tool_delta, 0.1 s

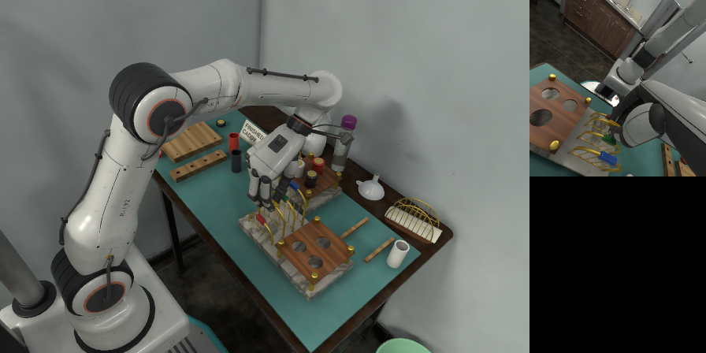R 50 669 618, -2 100 -2, -78 -3 -63, 7, tips 21 51 177, 34 79 178, 9 80 178, -15 61 79, -31 60 72. Base. Camera 808, 3 69 73, 100 -5 0

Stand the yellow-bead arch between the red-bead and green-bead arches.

R500500504500500500493t502518494i498492497m499492497r500501500l501499500
